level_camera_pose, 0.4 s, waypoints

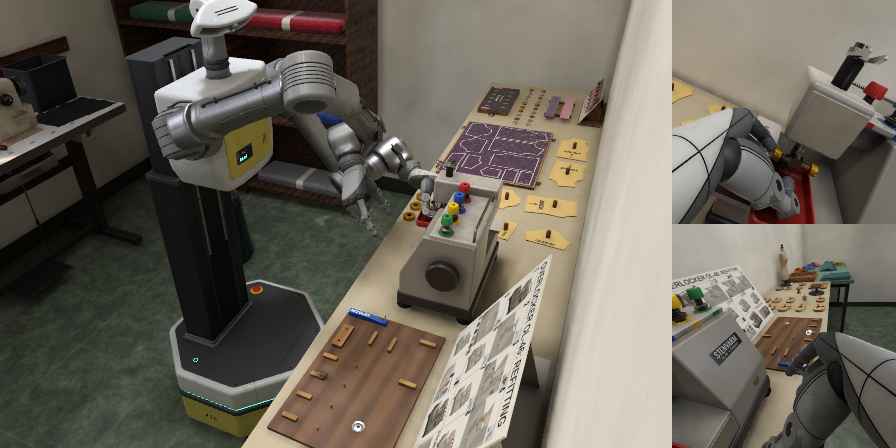R 80 743 1129, 58 76 -28, -43 0 -90, 58, tips 10 0 134, 16 102 136, 7 47 80, -11 44 71. L 232 767 1172, 1 52 -86, -100 0 -1, 3, tips 17 -37 122, 18 -65 124, 7 -47 79, -11 -43 73. Base. Camera 894, -2 55 83, 100 4 0
R520686532558576472457500410058t500500500i500500500m500500500r500500500 L558692543501552414400500499003t500500500i500500500m500500500r500500500 B500500500

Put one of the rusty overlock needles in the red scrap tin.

Rm500500499 L558692544501551414400500499004t500499500i500500501m499499503r500500499
